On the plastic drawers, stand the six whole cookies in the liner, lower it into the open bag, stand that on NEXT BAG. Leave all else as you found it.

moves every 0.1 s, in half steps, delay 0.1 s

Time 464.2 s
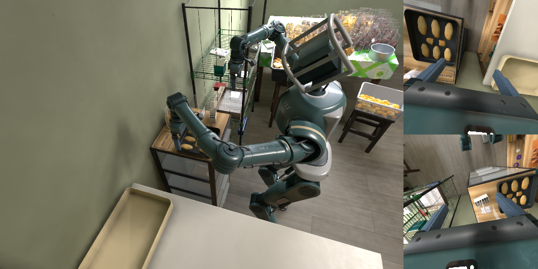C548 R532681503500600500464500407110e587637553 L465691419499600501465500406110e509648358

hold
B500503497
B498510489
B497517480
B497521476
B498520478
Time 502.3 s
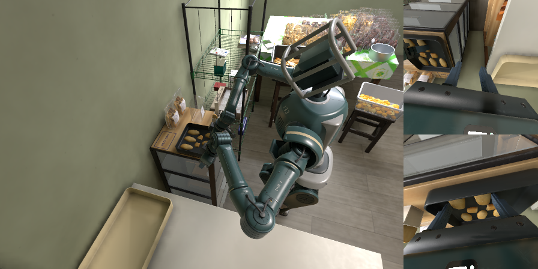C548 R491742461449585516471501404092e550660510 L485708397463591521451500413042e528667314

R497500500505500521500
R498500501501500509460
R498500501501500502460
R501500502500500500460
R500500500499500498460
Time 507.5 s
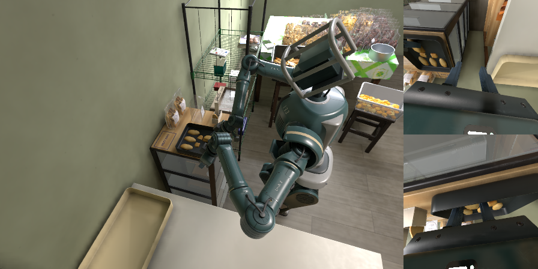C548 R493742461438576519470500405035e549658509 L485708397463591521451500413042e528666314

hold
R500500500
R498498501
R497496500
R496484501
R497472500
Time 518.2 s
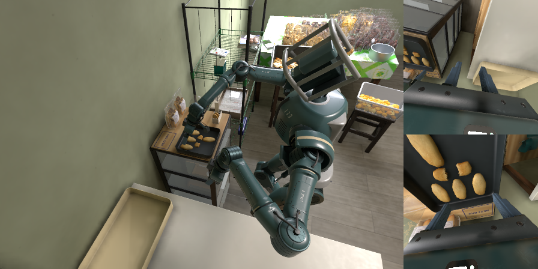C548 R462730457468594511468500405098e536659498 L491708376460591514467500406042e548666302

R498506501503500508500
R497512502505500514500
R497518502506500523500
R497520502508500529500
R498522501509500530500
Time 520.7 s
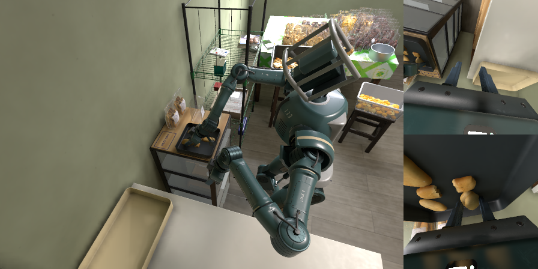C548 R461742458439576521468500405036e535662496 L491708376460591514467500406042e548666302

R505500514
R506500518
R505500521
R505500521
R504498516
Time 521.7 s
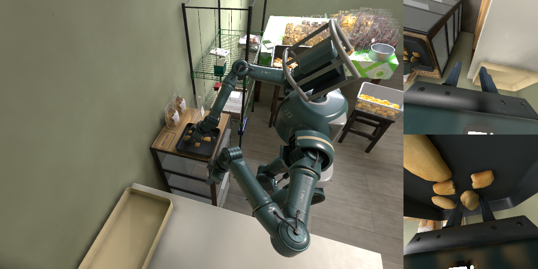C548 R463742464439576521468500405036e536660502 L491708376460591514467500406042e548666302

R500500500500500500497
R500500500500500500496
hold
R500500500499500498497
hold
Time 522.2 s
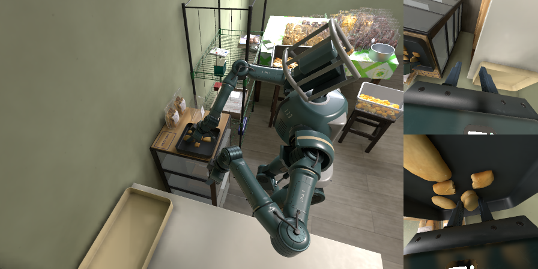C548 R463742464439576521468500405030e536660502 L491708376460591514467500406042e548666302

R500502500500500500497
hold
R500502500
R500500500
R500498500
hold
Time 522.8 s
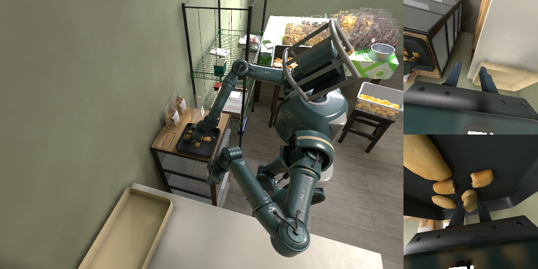C548 R463742464439577521468500405027e536660502 L491708376460591514467500406042e548666302

R500496500
R500498500500500500511
hold
R503500498
R509502496
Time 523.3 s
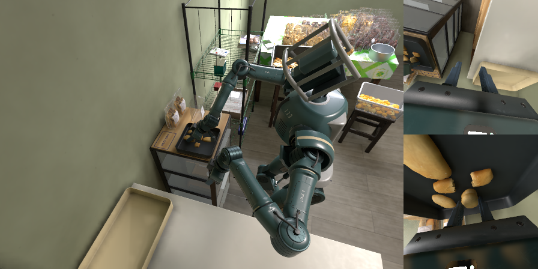C548 R463741464439577521468500405038e536660502 L491708376460591514467500406042e548666302

R514504495
R510504497
R504502499500500500497
R500500500500500500496
hold
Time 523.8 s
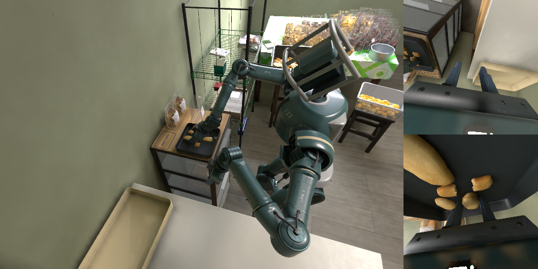C548 R465742463439577521468500405035e537659502 L491708376460591514467500406042e548666302

R500500500500500500497
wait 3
R503500500
R504496499
R504484499
R503470498
R503464498
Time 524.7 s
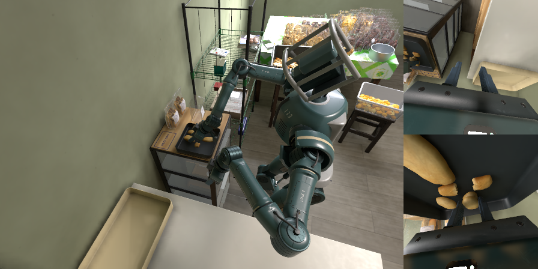C548 R465741463439577521468500405033e537658502 L491708376460591514467500406042e548666302

R502462499
R500474500
hold
hold
R500500500
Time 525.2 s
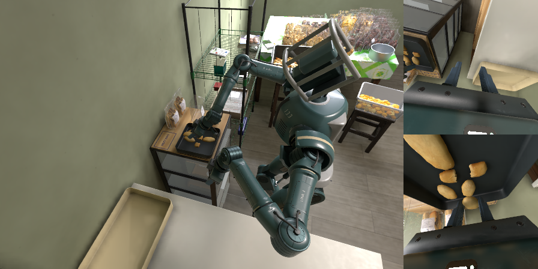C548 R466733463439577521468500405033e538654504 L491708376460591514467500406042e548666302

hold
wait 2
R502482503496502501500
R507464507487506502500
R516454516471512504500
R525452524455518505500e539480582
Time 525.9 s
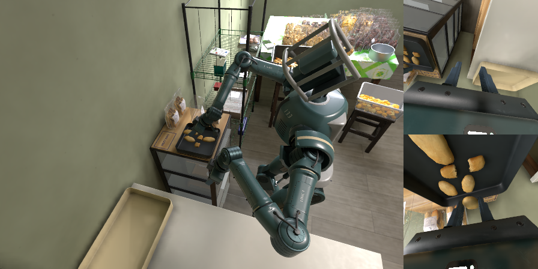C548 R467728463439577517465493406033e539652506 L491708376460591514467500406042e548666302

R534444534439526504500e556488605
R542440541427532501500e572500618
R548446547421536493500e585514619
R552456552420536481500e590524605
R554468552420534471500e592530591
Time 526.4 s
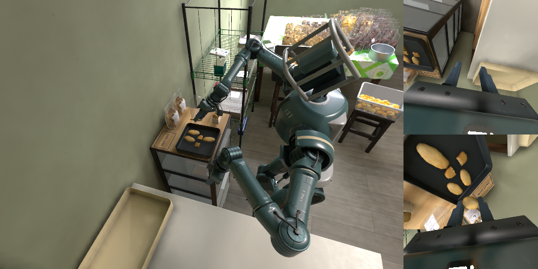C548 R478714474439578485443444440033e556650534 L491708376460591514467500406042e548666302

R554474552423534464500e593536578
R556480554427534456500
R554484555431532451500
R554490555436530445500
R552496552444526442500
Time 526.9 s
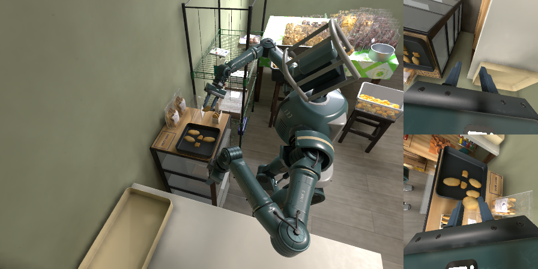C548 R493708488456574448413451504033e580660553 L492708376460591514467500406042e548667302

R545496542454520447500
R536498533466516456500
R526500526477512465500
R517502517484508474500
R509500509
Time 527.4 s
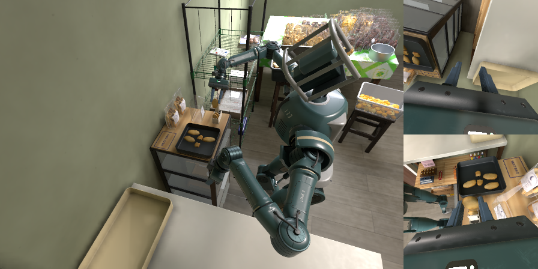C548 R503708498475566429405496530033e589666557 L491708376460591514467500406042e548667302

R504500502498500497500
hold
hold
hold
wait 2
R501518504
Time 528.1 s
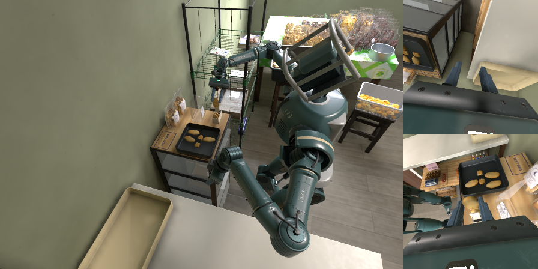C548 R504708498477565428405500530033e589667557 L491708376460591514467500406042e548667302

R501538509500500497500e500504500
R502558513
R503566515500500500500
R504568509
R501558504
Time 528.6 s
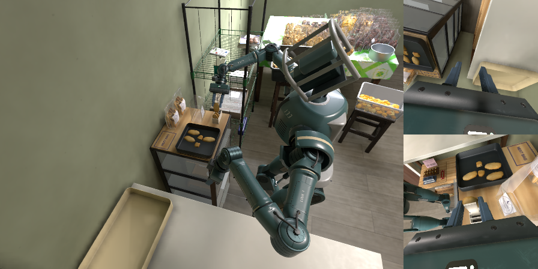C548 R505721501478566428405501530033e589670557 L491708376460591514467500406042e548667302

R500548500
R499538498
R500530500
R500524500
R500514500
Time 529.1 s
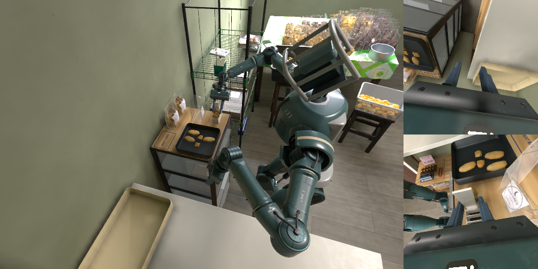C548 R505732501478566428405500530033e588674556 L491708376460591514467500406042e548667302

hold
hold
hold
R500500500500500500509
hold
hold
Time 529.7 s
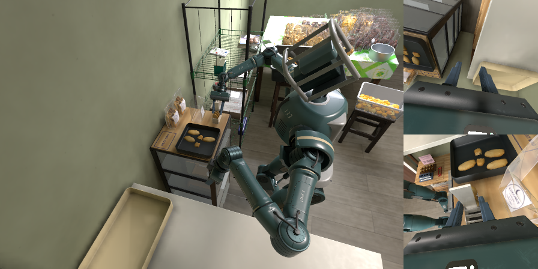C548 R505733501477566428405500530041e587675556 L491708376460591514467500406042e548667302

hold
R500490500
R500470500
R500446500
R500424500e510468503 Le500500500
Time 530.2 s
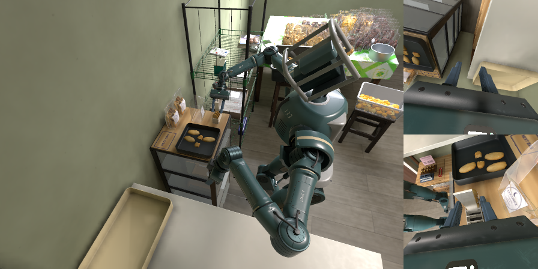C548 R505729501478566428405500530042e588674557 L491708376460591514467500406042e548667302

R498414497502498503500e510466503
R493416493507496510500e506468501
R484436484517492520500e499470498
R473460475528488532500
R460482465540480542500
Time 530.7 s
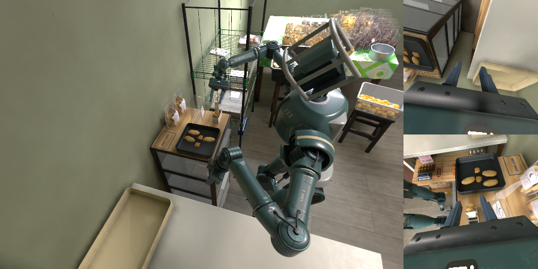C548 R502709499473569433404487526042e589666557 L491708376460591514467500406042e548666302

R450496457553470550500
R442508450564462548540
R439514445569456541540e414452449
R438522444575450532540e404446431
R437528447576446524540
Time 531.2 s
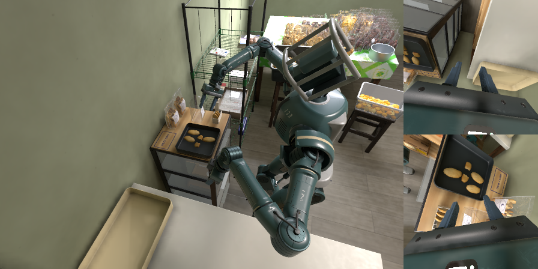C548 R488710486459584465417450475062e574657550 L491708376460591514467500406042e548666302

R436540448575442515532
R438556451570442504500
R446564455562444497500
R456562463550450491500
R467552472539462489500
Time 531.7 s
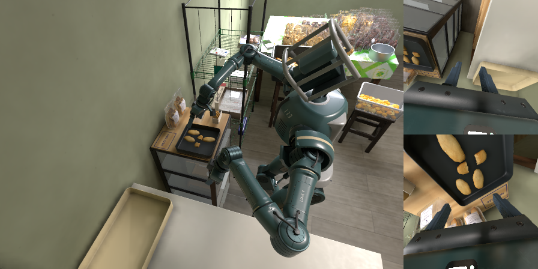C548 R471723474463593501452482414098e548652524 L491708376460591514467500406042e548666302

R477540482526472491500
R487526489515484494500
R495512496
hold
hold
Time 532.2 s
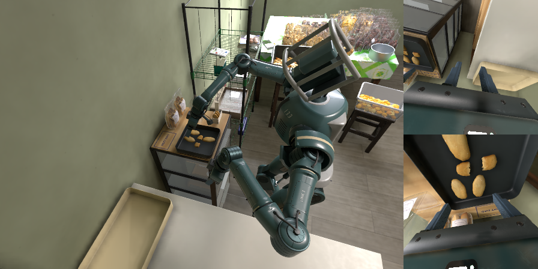C548 R467730470468594512467500406098e539657510 L491708376460591514467500406042e548666302

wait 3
R500498500500498500500
hold
R500500500500500500500
hold
R498504501502502503500
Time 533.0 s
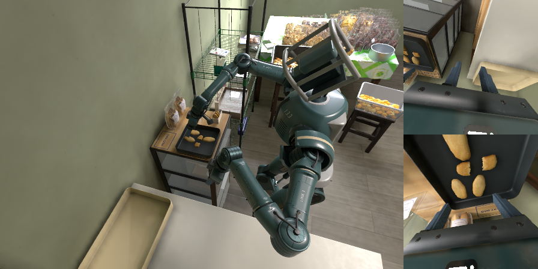C548 R467730470468594511468500405098e540657510 L491708376460591514467500406042e548667302

R497508502504502509500
R497514502506504518500
R495520503509506526500e501488494
R495522503511506529500
R496520501511506529500
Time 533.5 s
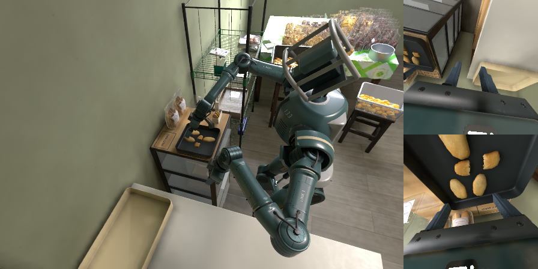C548 R466733471457589517464501407098e540655509 L491708376460591514467500406042e548667302

R496522501509504526500
R497526502506504518500
R497530502503502510500
R496528501
R498522501501500502500
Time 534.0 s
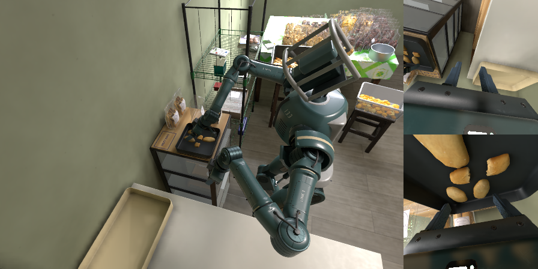C548 R465739471441577524461500408098e538657506 L491708376460591514467500406042e548667302

R498510501
R500502500500500500460
R500500500500500500460
R500500500500500500460
R500500500500500500460
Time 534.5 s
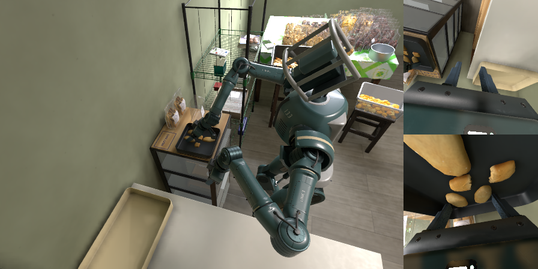C548 R465742471441577525461500408088e538659506 L491708376460591514467500406042e548667302

R500500500500500500460
R500500500500500500466
hold
hold
hold
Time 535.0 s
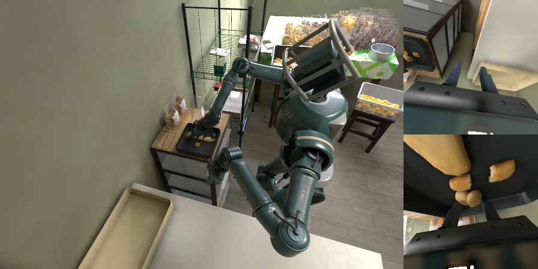C548 R465742471441576525461500408043e538659506 L491708376460591514467500406042e548667302

R500502500
hold
R499500498
R498500494
R496500491
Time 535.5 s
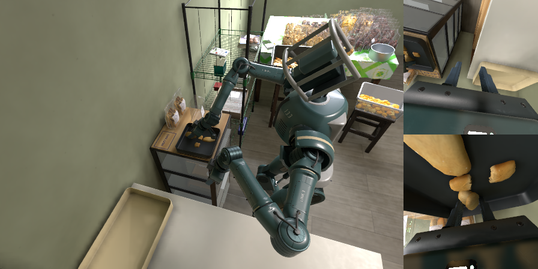C548 R465742471441576525461500408036e538659506 L491708376460591514467500406042e548667302

R495500486
R494500485
R494500485
R494500485
R495500489
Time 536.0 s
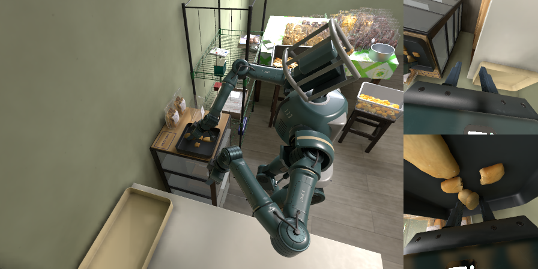C548 R463742468441577525461500408036e537660503 L491708376460591514467500406042e548667302

hold
hold
hold
R500500500500500500497
R500500500500500500496
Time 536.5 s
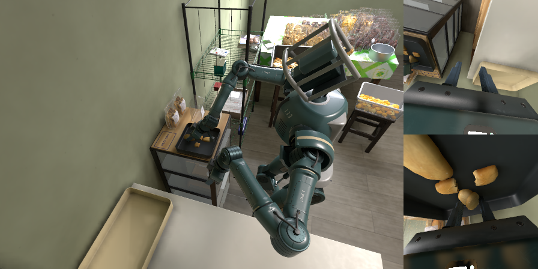C548 R463742466441577525461500408036e536661502 L491708376460591514467500406042e548667302

hold
R500500500500500500497
hold
R500502500500500500497
hold
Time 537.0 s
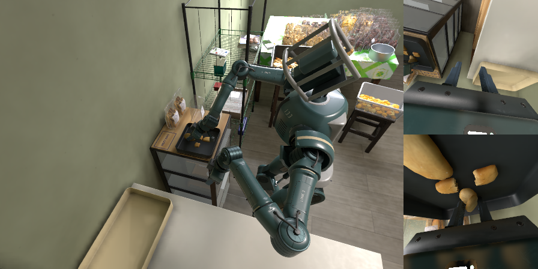C548 R463742466441576525461500408030e536661502 L492708376460591514467500406042e548667302

R500502500
R500500500499500498497
R500496500499500498490
hold
R500504500500500500506
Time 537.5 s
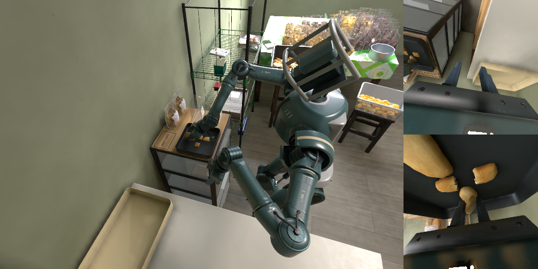C548 R462741466441577525461500408021e536660502 L492708376460591514467500406042e548667302

R502506499500500500520
R506506498
R509508496
R513510493
R513510493
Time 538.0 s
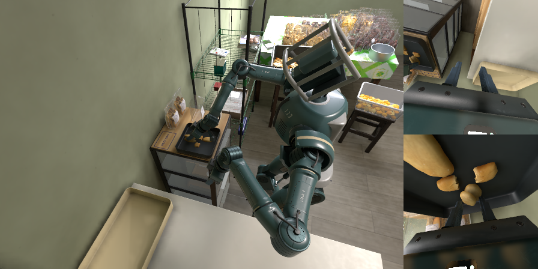C548 R463741466440576525461500408038e537660502 L492708376460591514467500406042e548667302

R509512496
R505512497500500497497
hold
R504510499499500496497
hold
